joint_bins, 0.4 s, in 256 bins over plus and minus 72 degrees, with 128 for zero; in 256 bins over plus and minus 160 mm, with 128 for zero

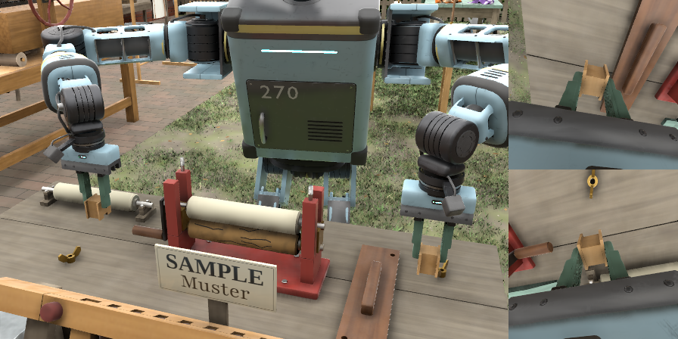R joints 116 72 -102 111 86 -79 47, 444 -386 101, 0 0 -100, -12 -99 0, 33. L joints 126 46 -115 96 -84 72 40, 528 275 101, -1 0 -100, -13 -99 0, 33. Torso joints 418. Base. Camera 1323 136 581, -90 -19 -39, -20 98 -1

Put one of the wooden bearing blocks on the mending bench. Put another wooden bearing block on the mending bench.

119 129 122 121 122 141 122 1 118 129 125 121 123 118 121 0 129 128 128 128
